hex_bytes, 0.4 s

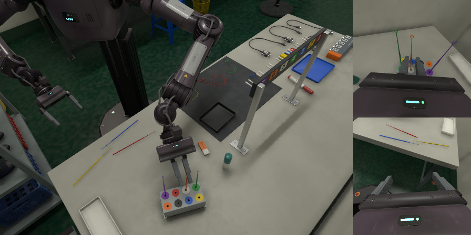R -491 719 581, 63 61 -48, -47 -19 -86, 110. L -6 645 256, 27 50 -82, -95 0 -31, 17. Camera 772, -4 79 61, 100 5 0

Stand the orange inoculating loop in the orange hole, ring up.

8008008008008008000007FD7FE856802809802FF0
